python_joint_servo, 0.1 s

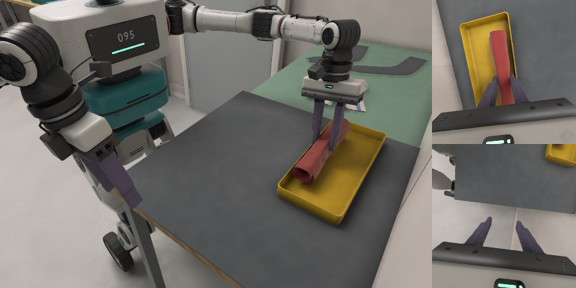R joints 111 55 -95 97 -74 88 -53, 493 -250 143, 12 17 -98, 99 9 14, 68. L joints 88 28 -76 55 85 -89 -59, 646 225 63, 15 -14 -98, -99 -10 -13, 33. Torso joints 294. Base. Camera 863 -361 514, -57 54 -62, 70 71 -3
right.servo_j([1.935, 0.952, -1.658, 1.694, -1.293, 1.541, -0.919])
right.gripper.move(0.068)
left.servo_j([1.544, 0.493, -1.323, 0.957, 1.476, -1.553, -1.023])
left.gripper.move(0.033)
torso.move(0.294)
base.move(0.000, 0.000, 0.000)

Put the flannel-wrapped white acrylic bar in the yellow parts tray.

right.servo_j([1.935, 0.952, -1.658, 1.696, -1.293, 1.542, -0.918])
left.servo_j([1.528, 0.452, -1.326, 0.868, 1.464, -1.526, -1.074])
left.gripper.move(0.023)
